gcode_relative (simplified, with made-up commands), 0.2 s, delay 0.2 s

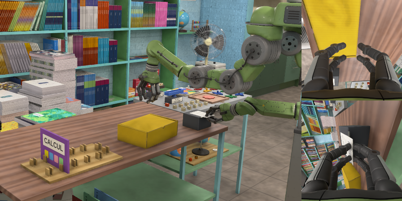R 444 -201 78, 89 -16 -42, -41 8 -91, 0, tips 18 -7 147, 18 5 147, -18 5 147, -18 -7 147. L 669 73 184, 14 -1 -99, 99 -6 14, 28, tips 18 22 147, 18 -22 146, -18 -22 147, -18 22 147. Base. Camera -393 1678 675, 53 -81 -25, -83 -55 4

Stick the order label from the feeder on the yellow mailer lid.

T1 G91 G1 X-0.7 Y0.9 Z10.7
T2 G91 G1 X0.1 Y-0.5 Z0.2 A0.0 B0.0 C0.0 S28.7
